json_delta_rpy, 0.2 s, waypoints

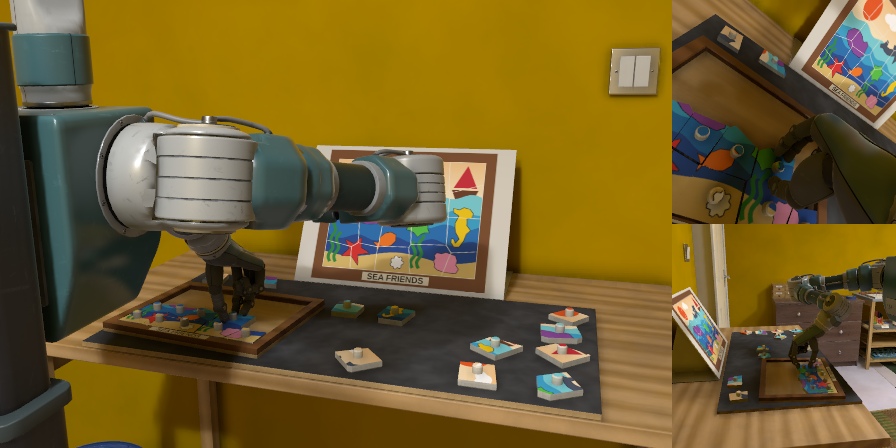R 412 -2 41, 0 0 -100, 98 -20 0, 25, tips 15 27 124, 24 67 126, 6 67 126, -10 40 64, -21 39 59. Base. Camera -539 -505 432, 92 31 -23, 31 -95 -2

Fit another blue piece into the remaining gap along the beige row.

{"arm": {"position": {"x": 0.0, "y": -0.3, "z": 0.8}, "thumb": {"thumb_x": -0.7, "thumb_y": -0.2, "thumb_z": 0.0}, "index": {"index_x": 0.0, "index_y": 0.1, "index_z": 0.0}, "middle": {"middle_x": 0.0, "middle_y": -0.2, "middle_z": 0.0}, "ring": {"ring_x": 0.0, "ring_y": 0.0, "ring_z": 1.8}, "little": {"little_x": 0.3, "little_y": 0.0, "little_z": 0.1}}, "base": {"forward": -0.1, "left": 0.1, "turn_left": 0.0}}
